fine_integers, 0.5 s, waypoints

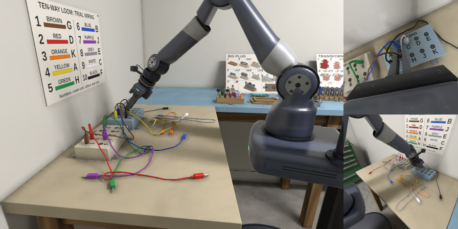R 679 -7 90, 60 7 -80, 11 -99 -1, 11. Base. Camera 193 771 349, 33 -89 -32, -94 -35 -1
67869,-728,8977,-29305,-1500,-9885,1081,0,0,0

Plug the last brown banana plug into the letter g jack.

67682,-797,8177,-29290,-1574,-9861,0,47,-34,-1
